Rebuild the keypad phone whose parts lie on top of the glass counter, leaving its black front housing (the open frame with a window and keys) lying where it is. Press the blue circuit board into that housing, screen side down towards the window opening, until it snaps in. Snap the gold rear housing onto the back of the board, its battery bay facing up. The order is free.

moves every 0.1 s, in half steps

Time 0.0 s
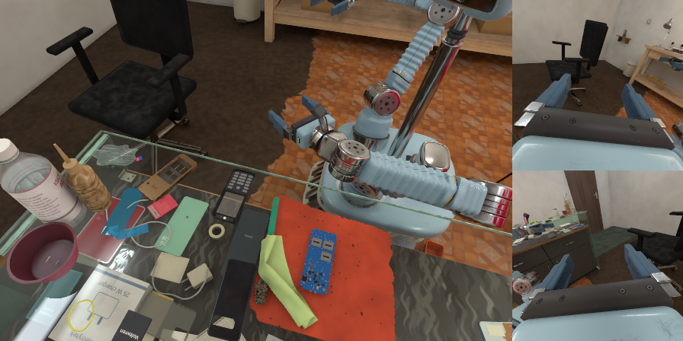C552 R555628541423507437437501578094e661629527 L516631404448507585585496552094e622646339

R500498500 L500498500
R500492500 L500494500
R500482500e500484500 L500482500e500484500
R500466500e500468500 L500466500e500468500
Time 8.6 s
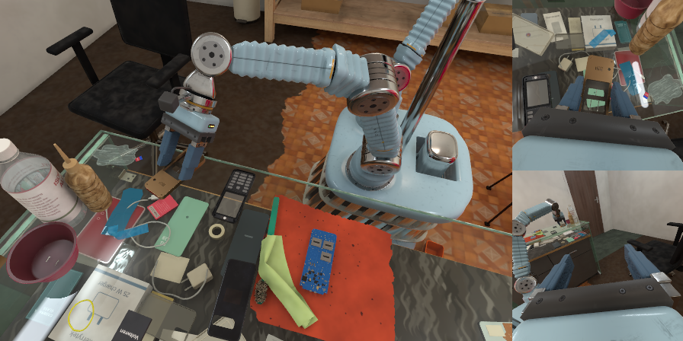C552 R554600541423507437437501578094e661601527 L458616339463577448419500558051e556594376

L604486445500482500500
L606496443500482500500
L608498443500480498500
L608498445500480498500
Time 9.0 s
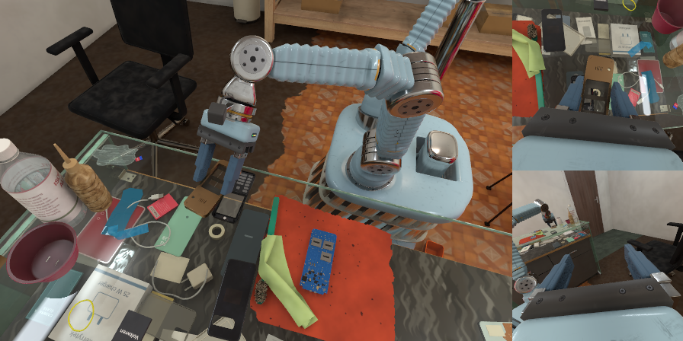C552 R555600541423507437437501578094e661601527 L479615328469576443412500547051e574590370

L606498445502480498500
L606496445502480500500
L602496446500482500500
L585496455500484500500
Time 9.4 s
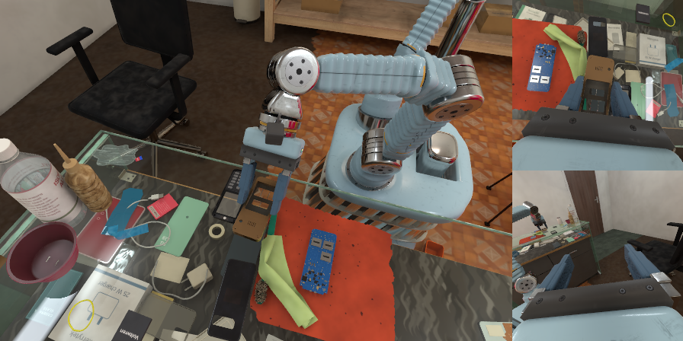C552 R555600541423507437437501578094e661601527 L500615316477576440406500535051e589590367

L564498466500488498500
L535498482
L514498493
hold
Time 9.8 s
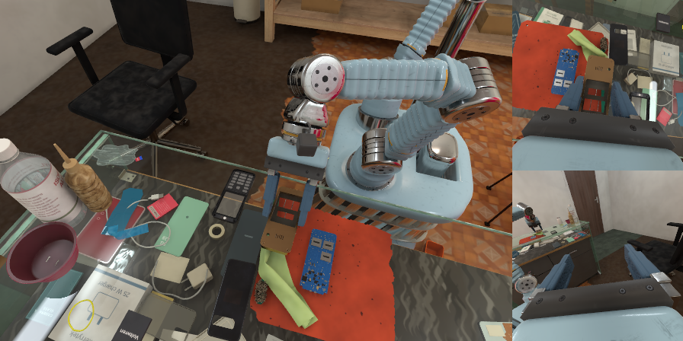C552 R555600541423507437437501578094e661601527 L509615312481577439405500530051e595591366

hold
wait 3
L498498502
hold
hold
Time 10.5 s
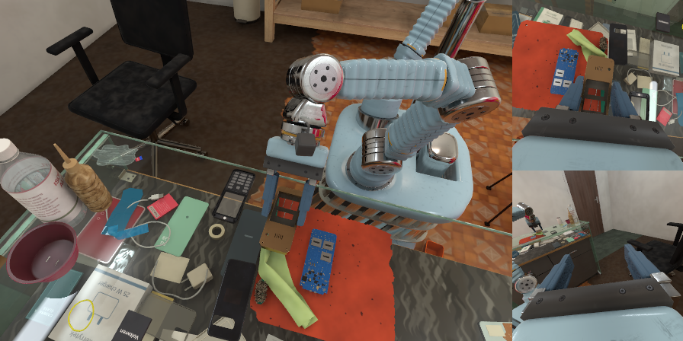C552 R555600541423507437437501578094e661601527 L509615312481577439405500530051e595591366

hold
L521504481
L543510461
L564518442
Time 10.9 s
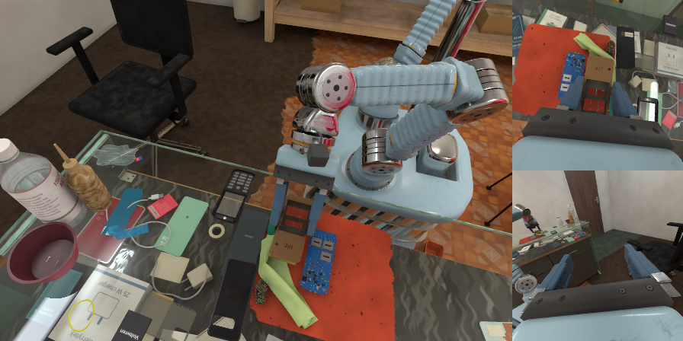C552 R555600541423507437437501578094e661601527 L514617307481577439405500530051e598591366

L568524438
L557524450
L538520466500498500500
L517516485
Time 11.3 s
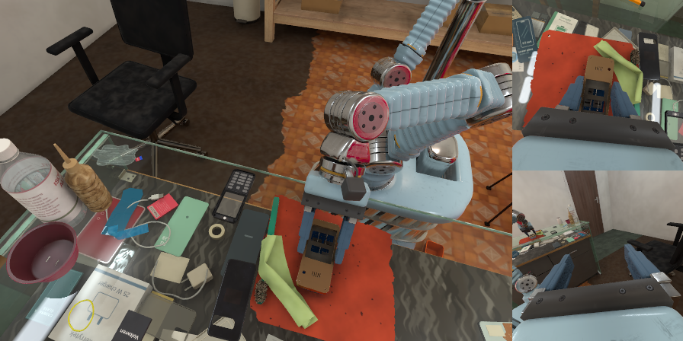C552 R555600541423507437437501578094e661601527 L524622298481577439404500530051e606593365

L506514494
L502514498
L502514500
L500516500
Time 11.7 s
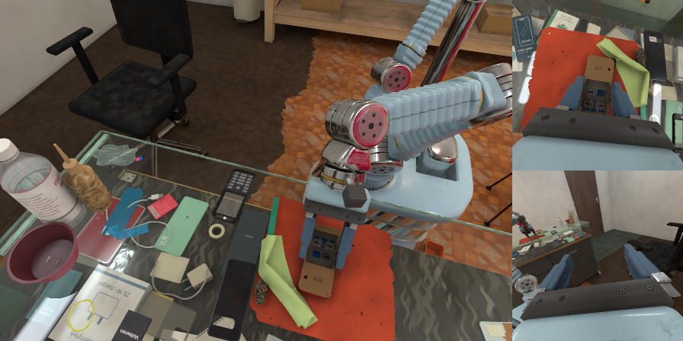C552 R555600541423507437437501578094e661601527 L524625298481576438404500530051e607593365

L500518502
L500518500
hold
hold
L500508500
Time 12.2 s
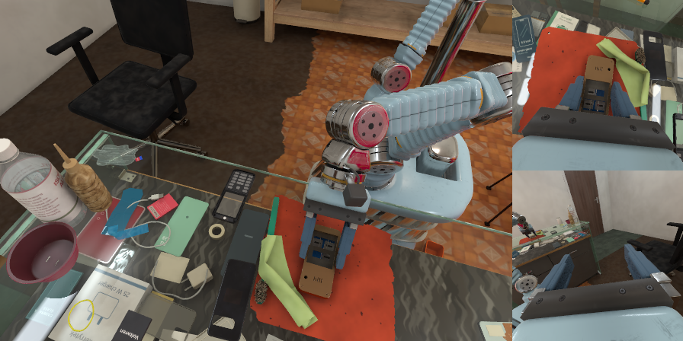C552 R555600541423507437437501578094e661601527 L524625298481575437404500530051e608593365

L500500500
L500494500
L500488500502500500500
L500486504
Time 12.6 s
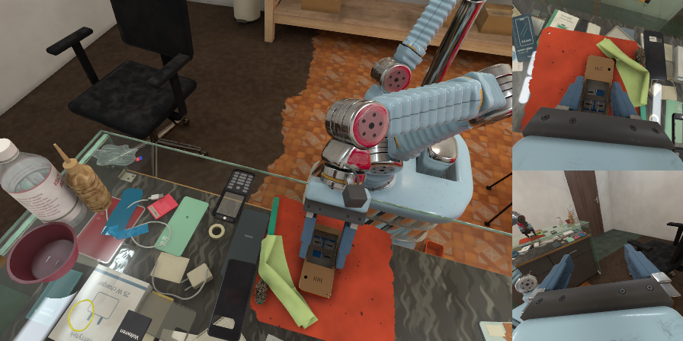C552 R555600541423507437437501578094e661601527 L524624297481577439404500529051e607593365

L502488506
hold
hold
hold
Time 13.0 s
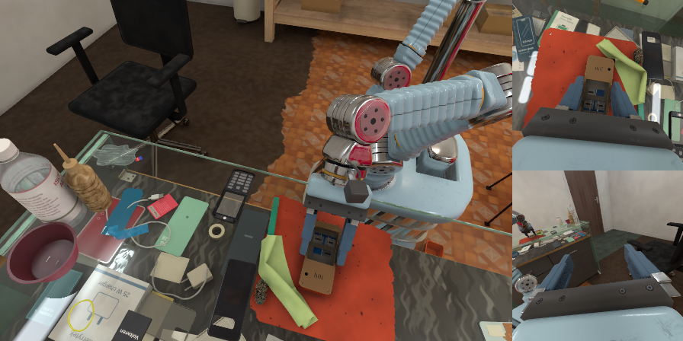C552 R555600541423507437437501578094e661601527 L525623298481577439404500530051e608593365

L497482510
L494468524
L489456545
L486458561500502500500
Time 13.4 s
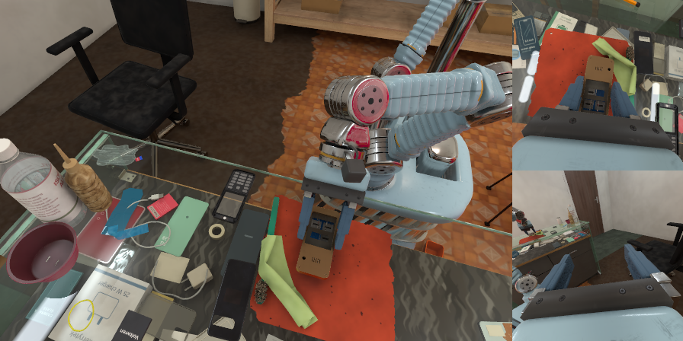C552 R555600541423507437437501578094e661601527 L523617305481576439405500530051e607593366

L483470575
L481484577500502500500
L484494565
L489498547
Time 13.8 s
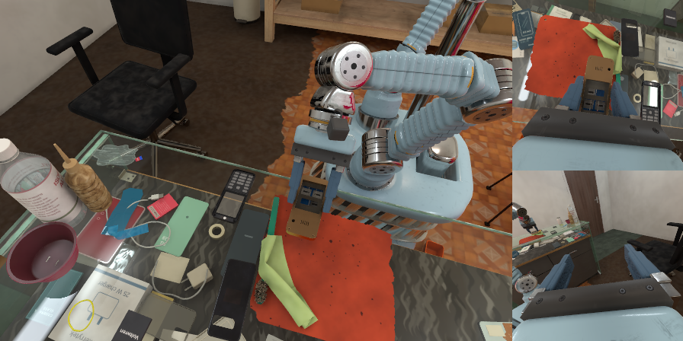C552 R555600541423507437437501578094e661601527 L520614319480576438405500531051e607592367

L494500526
hold
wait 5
L502498498
hold
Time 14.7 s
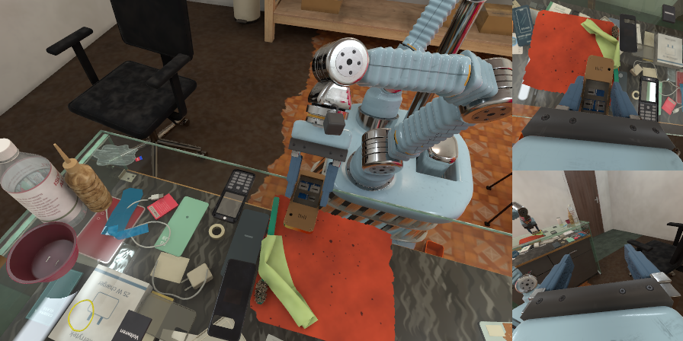C552 R555600541423507437437501578094e661601527 L519614321480576439405500531051e606592367

hold
hold
L473502508
L443506518
L414512528
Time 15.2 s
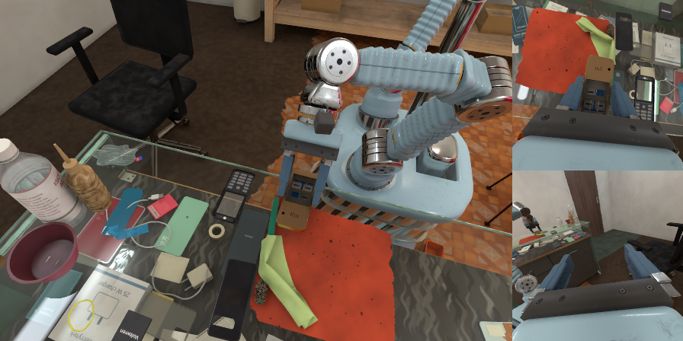C552 R555600541423507437437501578094e661601527 L514615323480577439405500531051e602591368

L402514534
L395518535
L397520535
L420522527
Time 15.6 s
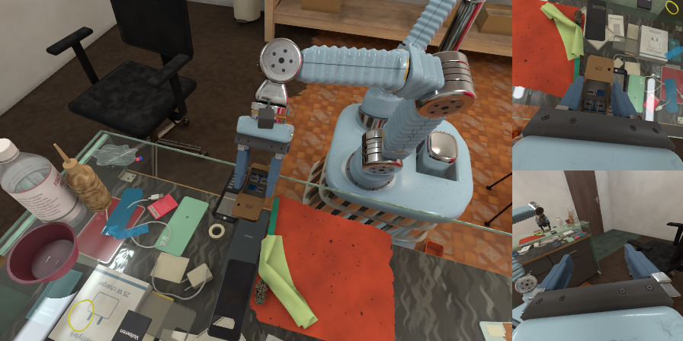C552 R555600541423507437437501578094e661601527 L493619330481577439405501531051e583589369

L445522516
L473518508
L492514503
L500512500
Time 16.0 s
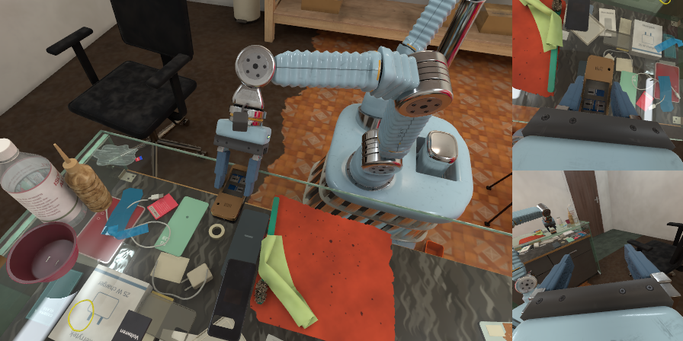C552 R555600541423507437437501578094e661601527 L485623332480576439405500531051e576590370

L502512498
hold
hold
hold
L502508498
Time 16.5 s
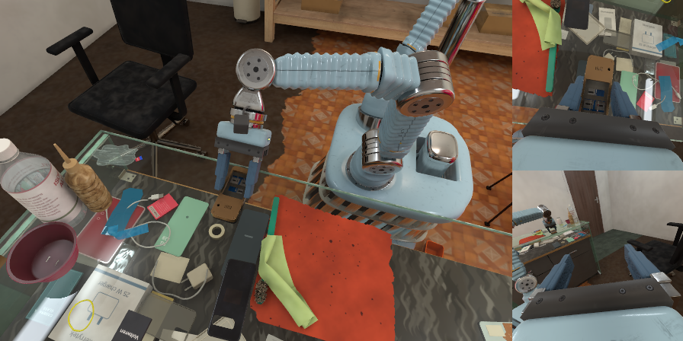C552 R555600541423507437437501578094e661601527 L485625332480576438405500531051e576590370

L502514498
L502518498
L502522498
L502522498
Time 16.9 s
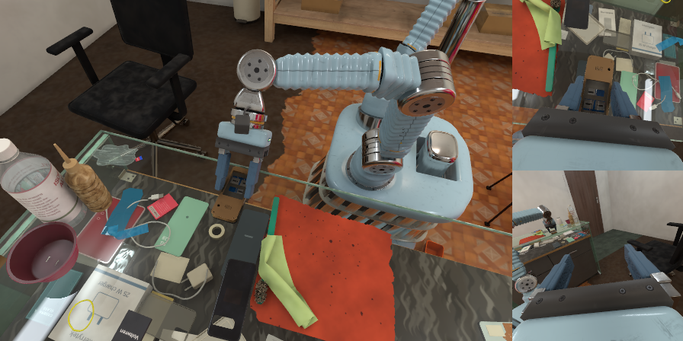C552 R555600541423507437437501578094e661601527 L485625332479575438405499531051e577590370

R500496498
hold
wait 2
L500510498
L500500498
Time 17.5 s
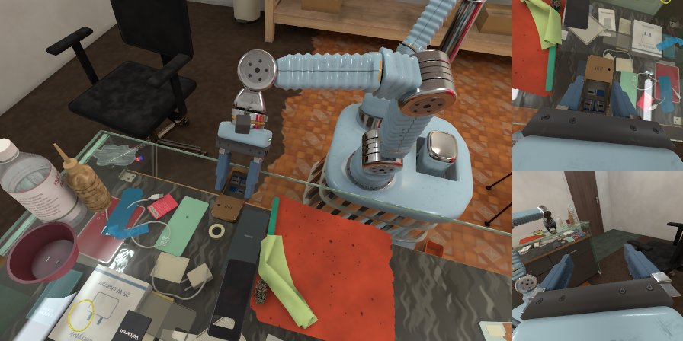C552 R555600541423507437437501578094e661601527 L485625332479575438405499531051e577590370

L500492498504500496500
L500486498
L496486500
L492490503
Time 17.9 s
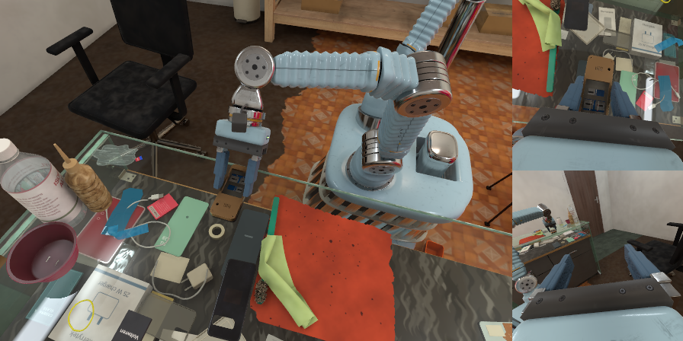C552 R555600541423507437437501578094e661601527 L485623332480577439405500531051e576590371

L492496503
hold
hold
hold
L508500497
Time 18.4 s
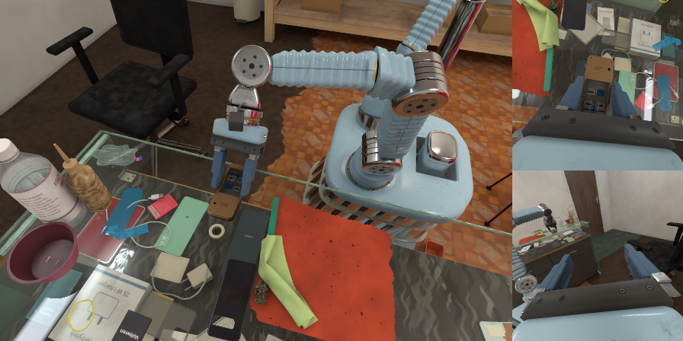C552 R555600541423507437437501578094e661601527 L484623333480577439405500531051e574590371

L514504495
L512508495
L506510498
hold
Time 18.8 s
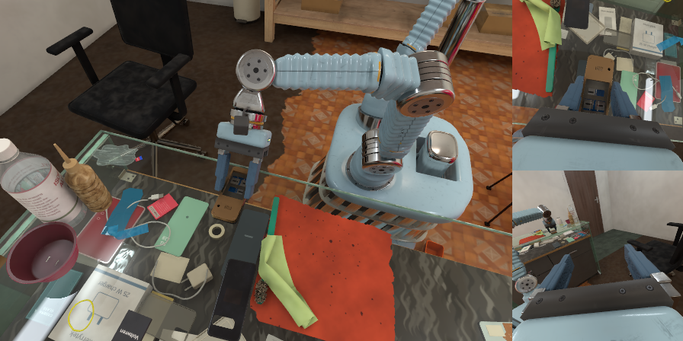C552 R555600541423507437437501578094e661601527 L485625332480576438405500531051e576590370

L502504500
hold
hold
L500500500502500498515
L500496500
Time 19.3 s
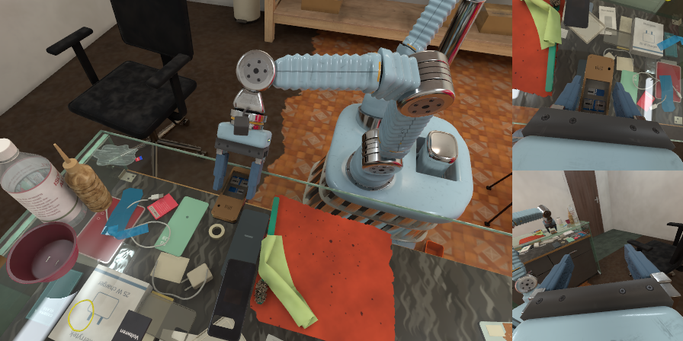C552 R555600541423507437437501578094e661601527 L485625332480577439405500531065e577590370

L502478498
L506462502500500500510
L515448513
L525440524500500500512
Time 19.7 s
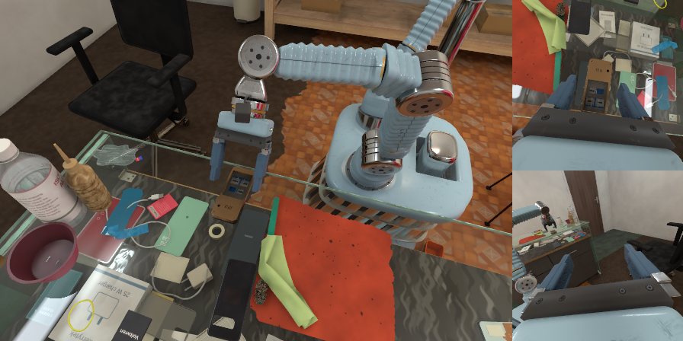C552 R555600541423507437437501578094e661601527 L487618334480577439405500531083e576590371

L532436530
L536438532500500500506
L532448528
L523462522
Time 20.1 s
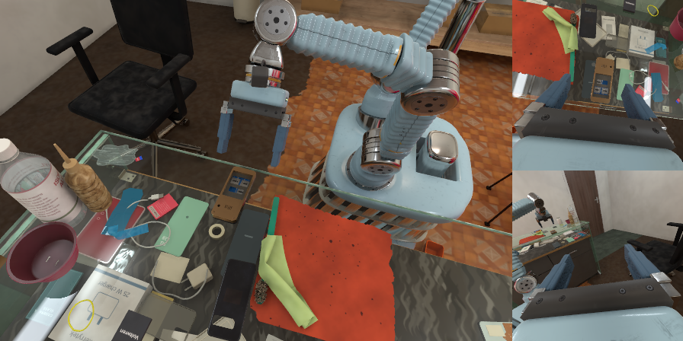C552 R555600541423507437437501578094e661601527 L493606340480577439405500531094e580589371

L511480511
hold
hold
hold
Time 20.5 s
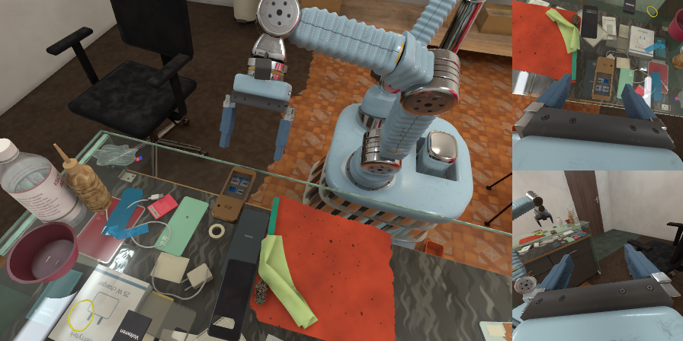C552 R555600541423507437437501578094e661601527 L494605341480577439405500531094e580589371

hold
hold
L502498500
hold
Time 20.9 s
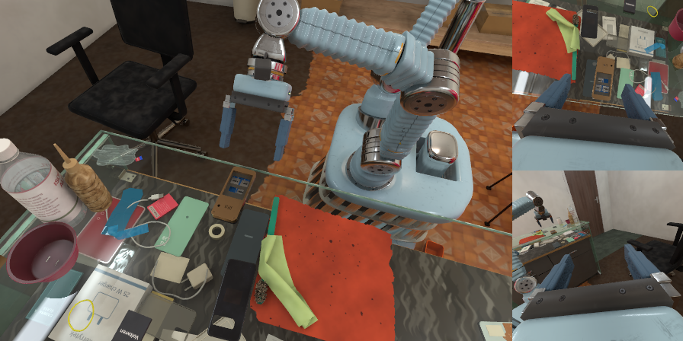C552 R555600541423507437437501578094e661601527 L494605341480577439405500531094e580589371

hold
hold
hold
hold
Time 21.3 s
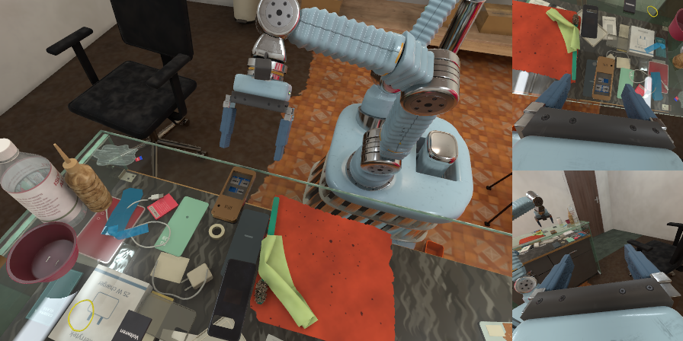C552 R555600541423507437437501578094e661601527 L494605341480577439405500531094e580589371

done
